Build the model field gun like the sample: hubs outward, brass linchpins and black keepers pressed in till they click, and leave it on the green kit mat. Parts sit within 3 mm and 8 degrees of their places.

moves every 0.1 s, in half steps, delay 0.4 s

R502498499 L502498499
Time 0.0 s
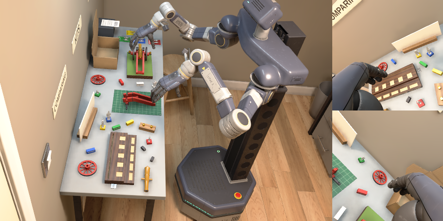C543 R494773659500600500403500476096t515488623i521606624m504606625r487607622l472604602e560772709 L523756546500600500597500524096t515512623i521394624m504394625r487393622l472396602e587733489

hold
Ri501500500r500489501l500498501
Ri502500500m501500500r500458494l502476507
Ri502500500m502500500r502437467l506446496
Rm502500500r503449447l507439468
Rr502477457l505461455
Rl501488464
Rr500500496l500500486
Rr500500498l500502495
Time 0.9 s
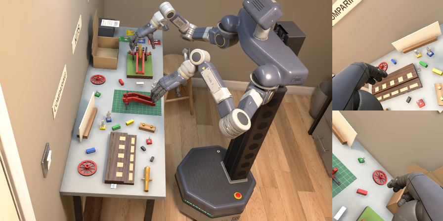C543 R494773659500600500403500476096t515488623i523605624m505606625r488563614l474577609e560772709 L523756546500600500597500524096t515512623i521394624m504394625r487393622l472396602e587733489

Rr500500498l500501497
Rr500500498 Li501500500r500511501l500502501
Rr500500498l501500498 Li502500500m501500500r500542494l502524507
Rr500500498l501500499 Li502500500m502500500r502563467l506554496
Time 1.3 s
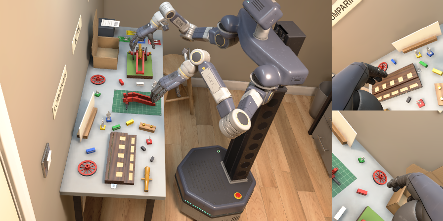C543 R494773659500600500403500476096t515488623i523606624m506606625r490540571l478538563e560772709 L523756546500600500597500524096t515512623i521394624m504394625r487393622l472396602e587733489

Lr503551448l507561468
Ll505539455
Rr500501499 Ll501511465
Ll500499484
Lr500499495l500499494
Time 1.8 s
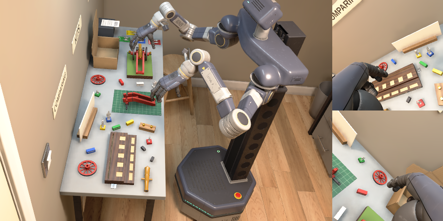C543 R494773659500600500403500476096t515488623i523606624m506606625r490540568l479539560e560772709 L523756546500600500597500524096t515512623i523395624m505394625r488437613l474423609e587733489

Ll501500497 B503497497
B509488490
B518477481
B525467473
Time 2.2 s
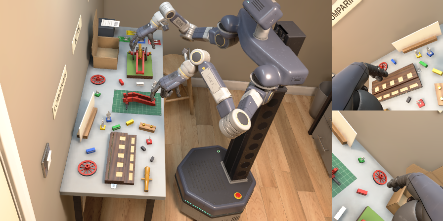C543 R494773659500600500403500476096t515488623i523606624m506606625r490540567l479539559e560772709 L523756546500600500597500524096t515512623i523394624m506394625r490461571l478461563e587733489

B531459467
B534454464
L505498503 B535453463
B533455464
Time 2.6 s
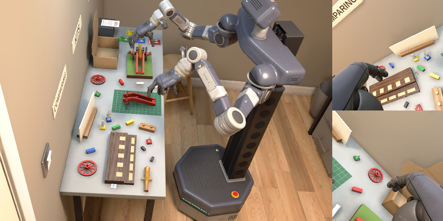C543 R492772665500600501402500479096t515488623i523606624m506606625r490540566l479539559e557772715 L518756551500600500598500521096t515512623i523394624m506394625r490460566l479461560e578734494

B529461468
B523469474
B516479482
B508490492
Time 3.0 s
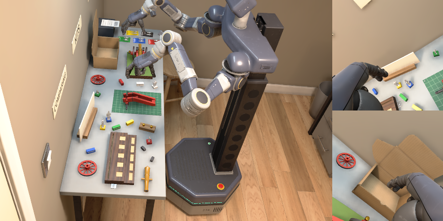C543 R479773698501600500401501490096t515488623i523606624m506606625r490540566l479539559e551772738 L492756582501600500599499510096t515512623i523394624m506394625r490460566l479461560e548733517

hold
hold
hold
hold
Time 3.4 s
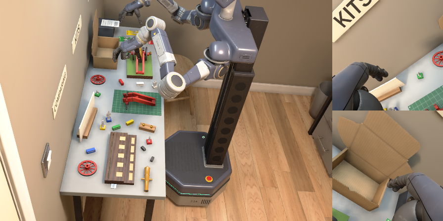C543 R473773723500600499400500498096t515488623i523606624m506606625r490540566l479539559e548772756 L477756606501600499600499502096t515512623i523394624m506394625r490460566l479461560e527733536

R498504507
hold
hold
hold
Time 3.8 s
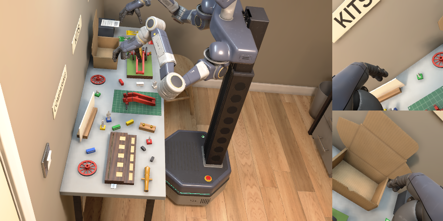C543 R474772722500600500400500498096t515488623i523606624m506606625r490540566l479539559e548772757 L478756605500600500600500502096t515512623i523394624m506394625r490460566l479461560e526734536

hold
R505504482502494499500t500502501i500497501m500498500 L497508482500496500500t500498501i501503501m500502500
R507510462502486499500t500510501i500487501m500490500 L491518463500492500500t500490501i501513501m500510500
R513514440503476501500t500511501i500486501m500488500 L485528438500488500500t500489501i500515501m500512500
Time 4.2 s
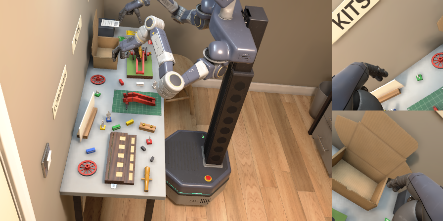C543 R473773723500600500400500498096t515488623i523606624m506606625r490540566l479539559e548772757 L477756606500600500600500502096t515512623i523394624m506394625r490460566l479461560e526733537

R519516419504470501500t500514501i501489500m500488500 L481534418500486500500t500486501i500512500m500512500e543532462
R521518406507466502500t500512500i501492500m500488500 L477538407500482500500t500488500i500510500m500512500e548530460
R522518401507462502500t500505500i500496500m500495500 L474540403501480502500t500488500i500511500m500512500e550530466
R521518399505462503500t500505500i500496500m500495500 L474540401501482502500t500488500i500511500m500512500
